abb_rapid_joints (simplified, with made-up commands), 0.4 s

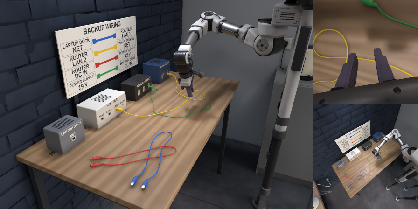R joints 25 103 -107 121 -80 93 -97, 566 128 88, -9 -40 -91, -19 90 -38, 29. Torso joints 667. Base. Camera 158 1284 597, 42 -80 -43, -89 -46 -1
MoveAbsJ [25.4,102.8,-106.5,121.5,-80.4,93.0,-97.3], v10, fine, tool0;
g_MoveTo 28.7;
Set_torso [666.7];
Set_base [0.0,0.0,0.0];

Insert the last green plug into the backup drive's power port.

MoveAbsJ [22.1,98.2,-107.3,121.8,-77.0,96.8,-121.8], v150, fine, tool0;
Set_base [0.1,0.0,0.0];
